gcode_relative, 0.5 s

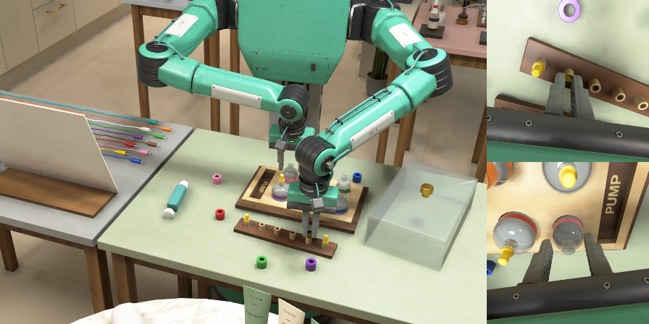R 498 63 73, -17 0 -98, 2 -100 -1, 40. L 727 143 46, 0 0 -100, 2 -100 -1, 9. Base. Camera 1887 216 959, -83 -17 -53, -21 98 1

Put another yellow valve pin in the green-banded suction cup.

T1 G91 G1 X44.1 Y-39.4 Z30.0 A0.0 B-3.0 C0.0 S40.1
T2 G91 G1 X-0.5 Y0.0 Z3.6 A0.0 B0.0 C0.0 S7.6
